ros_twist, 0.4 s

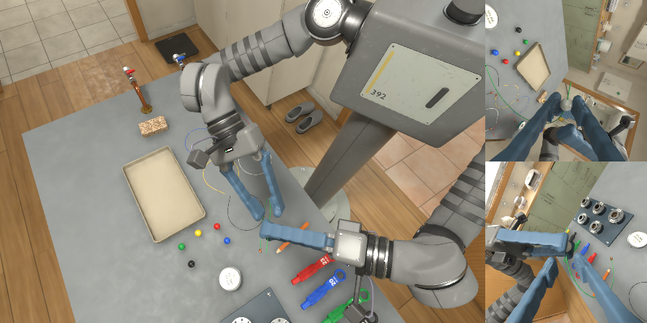R 505 -144 327, 35 74 -57, 40 -67 -63, 28. L 537 -119 321, 19 -90 -39, 25 -34 91, 19. Camera 664 -120 815, -40 -22 -89, -52 86 3

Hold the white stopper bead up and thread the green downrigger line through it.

right_twist: {linear: {x: 0.083, y: -0.023, z: 0.055}, angular: {x: 0.11, y: 0.50, z: 0.14}}
right_gripper: {position: 0.022}
left_twist: {linear: {x: 0.000, y: 0.000, z: 0.000}, angular: {x: 0.00, y: 0.00, z: 0.00}}
left_gripper: {position: 0.016}
